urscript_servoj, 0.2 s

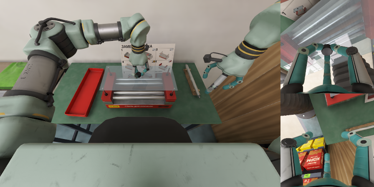R joints 121 68 -104 129 -110 116 -114, 350 -323 333, -1 0 -100, 70 -71 -1, 86, tips 0 -51 147, 44 25 147, -44 25 147. L joints 95 14 -92 92 -119 108 -47, 493 6 254, -1 0 -100, -1 -100 0, 23, tips 0 18 146, 17 -10 146, -18 -11 146. Torso joints 437. Base. Head 0 57. Camera 96 -3 659, 54 0 -84, 0 -100 0
servoj([2.1127, 1.1926, -1.8144, 2.2468, -1.9277, 2.0292, -1.9814]) # right
rq_move(101) # right
set_thumb([0.000, -0.051, 0.147]) # right
set_index([0.044, 0.025, 0.147]) # right
set_middle([-0.044, 0.025, 0.147]) # right
servoj([1.6610, 0.2409, -1.6048, 1.5979, -2.0817, 1.8833, -0.8257]) # left
rq_move(213) # left
set_thumb([0.000, 0.018, 0.146]) # left
set_index([0.017, -0.010, 0.146]) # left
set_middle([-0.018, -0.011, 0.146]) # left
set_torso([0.437])
set_base([0.000, 0.000, 0.0000])
set_head([-0.0007, 0.9995])

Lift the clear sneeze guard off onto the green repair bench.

servoj([2.1131, 1.1928, -1.8140, 2.2479, -1.9275, 2.0293, -1.9802]) # right
rq_move(100) # right
set_index([0.045, 0.025, 0.147]) # right
set_middle([-0.045, 0.025, 0.147]) # right
servoj([1.6685, 0.2418, -1.6024, 1.5996, -2.0779, 1.8889, -0.8278]) # left
rq_move(200) # left
set_thumb([0.000, -0.018, 0.121]) # left
set_index([-0.023, 0.014, 0.108]) # left
set_middle([0.023, 0.014, 0.108]) # left
set_base([0.000, 0.000, -0.0001])
set_head([-0.0018, 0.9985])
